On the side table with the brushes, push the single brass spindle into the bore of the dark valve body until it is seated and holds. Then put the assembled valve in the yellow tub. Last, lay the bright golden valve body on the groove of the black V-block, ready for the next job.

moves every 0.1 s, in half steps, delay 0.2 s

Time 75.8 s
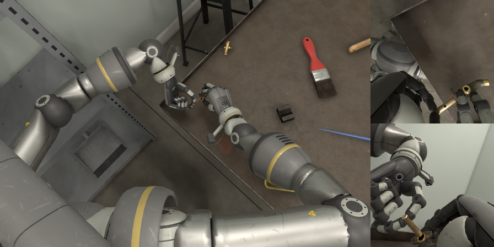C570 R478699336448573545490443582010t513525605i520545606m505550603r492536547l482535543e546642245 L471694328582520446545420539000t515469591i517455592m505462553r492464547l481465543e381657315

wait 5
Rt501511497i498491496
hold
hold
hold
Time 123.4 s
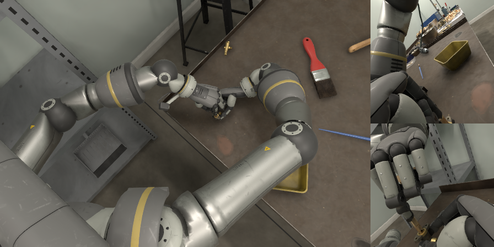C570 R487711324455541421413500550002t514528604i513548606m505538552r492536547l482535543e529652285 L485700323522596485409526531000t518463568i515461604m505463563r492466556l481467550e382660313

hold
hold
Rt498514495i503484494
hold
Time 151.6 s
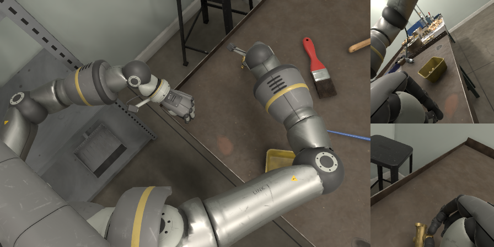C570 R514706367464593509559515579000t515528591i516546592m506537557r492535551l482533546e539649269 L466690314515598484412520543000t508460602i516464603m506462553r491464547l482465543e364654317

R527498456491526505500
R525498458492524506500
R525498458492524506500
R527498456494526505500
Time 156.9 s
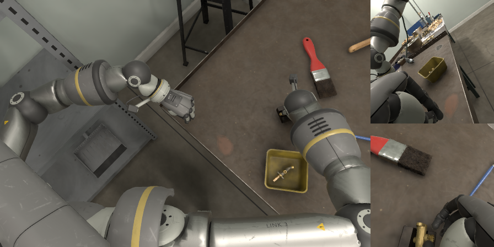C570 R542713321459589521590543492009t514524591i515555591m506536562r492534555l482532550e547630242 L466690314515598484412520543000t508460602i516464603m506462553r491464547l482465543e364654317

R503494498t499494500i499506500 Lt506499499i500501499m500501502r500500501l500500501
R508486497t499491500i499509500 Lt505515502i498484503m500500505r500501503l501501504
R509476495t499491501i499509500 Lt505525502i498474502m500501509r500501505l500501504
R511472494t499494500 Lt505524502i498473502r500501504l500501505
R511470494 Li498483500
R512468493 Lr500500502l501501502
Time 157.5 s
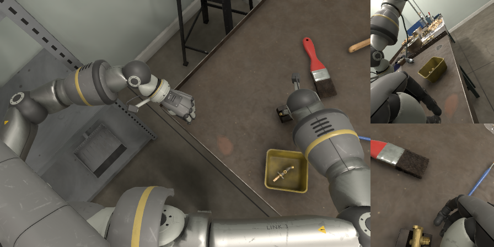C570 R544711321459589521590543492020t514517591i514562591m506537562r492534555l482532550e547629241 L466690314515598484412520543000t509466603i515457604m506463556r491465549l482466545e364654317

R510468493
R511468491e499492483 Lr500500502l500500501
R510468493 Ll500500501
R511466494
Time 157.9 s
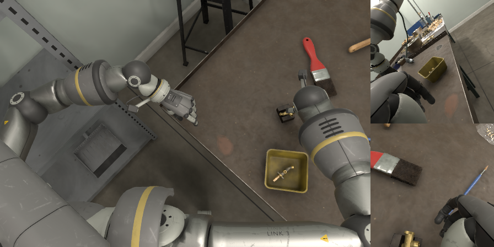C570 R546703319459589521590543492026t513513591i513566591m506537562r492534555l482532550e547625238 L466690314515598484412520543025t513487604i513434605m506463562r492466553l482467549e364654317

R510468493 Lr500501501
R508468494
R510468493
R510470493
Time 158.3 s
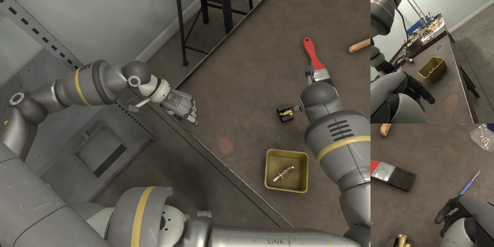C570 R548696317459589521590543492026t513513591i513566591m506537562r492534555l482532550e547623234 L466690314515598484412520543026t513487604i513434605m506463562r492466555l482467550e364654317

R506476495
R505482496
hold
hold
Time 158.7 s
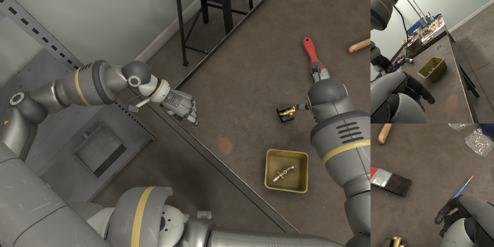C570 R550690316459589521590543492026t513513591i513566591m506537562r492534555l482532550e546620231 L466690314515598484412520543026t513487604i513434605m506463562r492467555l482467550e364654317

R500500500
hold
hold
hold
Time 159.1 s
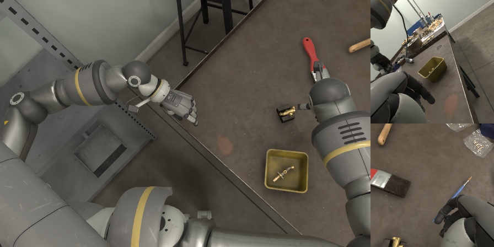C570 R550689316459589521590543492026t513513591i513566591m506537562r492534555l482532550e546620231 L466690314515598484412520543026t513487604i513434605m506463562r492467555l482467550e365654317

hold
hold
hold
hold
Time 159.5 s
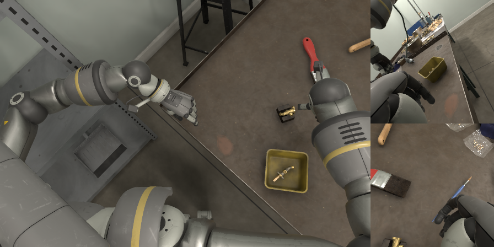C570 R550689316459589521590543492026t513513591i513566591m506537562r492534555l482532550e546620231 L466690314515598484412520543026t513487604i513434605m506463562r492467555l482467550e365654317

hold
hold
hold
hold
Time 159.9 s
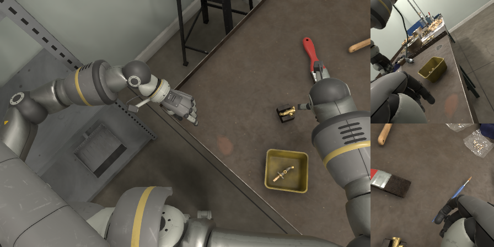C570 R550689316459589521590543492026t513513591i513566591m506537562r492534555l482532550e546620231 L466690314515598484412520543026t513487604i513434605m506463562r492467555l482467550e365654317

done
